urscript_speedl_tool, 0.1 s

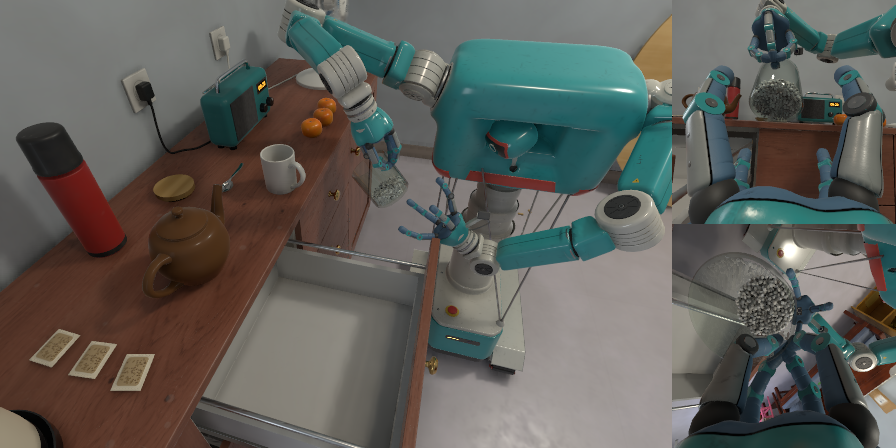R 106 431 671, 47 88 -2, 80 -43 -41, 0, tips 0 -10 123, 9 0 119, 0 0 119, -8 0 117. L 188 547 669, -77 -59 23, 61 -60 51, 126, tips 0 70 123, 70 0 123, 0 -70 123, -70 0 123. Camera 770, -1 67 74, 100 2 0

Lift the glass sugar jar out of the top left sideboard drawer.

speedl(in_tool([0.025, 0.000, -0.010, -0.14, 0.03, 0.20]), a=5) # right
rq_move(255) # right
set_thumb([0.000, 0.000, 0.010]) # right
set_index([0.000, 0.000, 0.000]) # right
set_middle([0.000, 0.000, 0.000]) # right
set_ring([0.000, 0.000, 0.000]) # right
speedl(in_tool([0.000, 0.000, 0.000, 0.00, 0.00, 0.00]), a=5) # left
rq_move(0) # left
set_thumb([0.000, 0.000, 0.000]) # left
set_index([0.000, 0.000, 0.000]) # left
set_middle([0.000, 0.000, 0.000]) # left
set_ring([0.000, 0.000, 0.000]) # left
